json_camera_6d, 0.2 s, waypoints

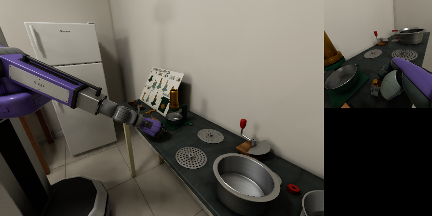R 4 109 786, 46 34 82, 81 22 -54, 4, tips 15 30 122, 16 62 122, 6 37 87, -9 32 78, -19 32 70. Base. Camera 447, -3 -92 -40
{"arm": {"position": [0.004, 0.109, 0.786], "rotation": [0.364, -0.915, 0.177, 0.811, 0.217, -0.544], "gripper": 0.004, "thumb": [0.015, 0.030, 0.122], "index": [0.016, 0.062, 0.122], "middle": [0.006, 0.037, 0.087], "ring": [-0.009, 0.032, 0.078], "little": [-0.019, 0.032, 0.070]}, "base": [0.000, 0.000, 0.000]}

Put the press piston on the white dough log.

{"arm": {"position": [0.004, 0.109, 0.786], "rotation": [0.364, -0.915, 0.176, 0.811, 0.217, -0.544], "gripper": 0.002, "thumb": [0.015, 0.034, 0.122], "index": [0.016, 0.063, 0.122], "middle": [0.006, 0.037, 0.087], "ring": [-0.009, 0.031, 0.077], "little": [-0.018, 0.032, 0.070]}, "base": [0.000, 0.000, 0.000]}
